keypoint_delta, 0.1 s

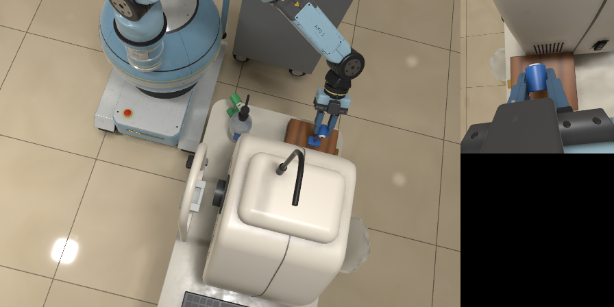R 397 1176 474, -9 79 -61, -99 0 14, 29. Camera 1355, 9 95 31, 100 -9 0

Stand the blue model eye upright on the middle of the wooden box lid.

R499518500473501505529501497
